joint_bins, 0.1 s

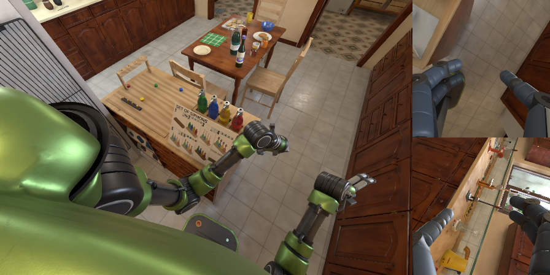R joints 8 -7 122 -35 -92 20, 511 -438 330, 64 -73 -24, 42 7 91, 80, tips 0 -49 145, 12 47 146, -12 48 146. L joints -32 11 115 21 -77 140, 515 -82 326, 31 -9 -95, 30 -93 19, 53, tips 0 36 145, 12 -35 147, -12 -34 147. Torso joints 824. Base. Camera 92 28 965, 47 24 -85, 45 -89 0

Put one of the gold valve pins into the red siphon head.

128 128 128 128 128 128 163 128 128 128 128 128 128 128 128 128 128 128 128 128 128 128 108 128 128 128 128 128 128 128 128 128 128 124 150 121
